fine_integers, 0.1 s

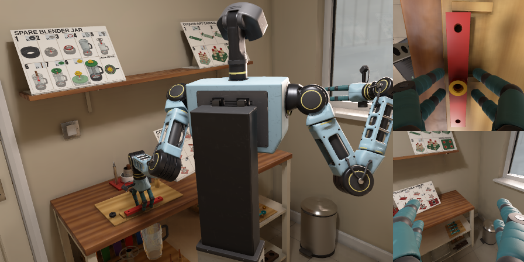R 339 -316 1341, 76 62 -20, 62 -78 -9, 112, tips 19 -66 131, 19 66 131, -19 66 131, -19 -66 131. L 42 466 891, 0 0 -100, 44 90 0, 41, tips 19 29 131, 19 -28 131, -19 -28 131, -19 28 131. Base. Camera -948 -330 1588, 85 43 -29, 43 -90 -8
33901,-31647,134104,-20252,-6186,-16060,11170,1858,-6586,13115,1857,6570,13121,-1857,6570,13121,-1857,-6570,13121,4226,46601,89109,7031,30619,-35,4080,1876,2865,13107,1857,-2835,13097,-1857,-2813,13134,-1857,2841,13078,0,0,0

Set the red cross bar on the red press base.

33908,-31640,134104,-20261,-6180,-16045,11170,1858,-6583,13116,1857,6567,13122,-1857,6567,13123,-1857,-6567,13123,4227,46600,89123,7029,30617,-26,2742,1876,2565,13107,1857,-2435,13097,-1857,-2313,13034,-1857,2441,13078,18,-11,-3
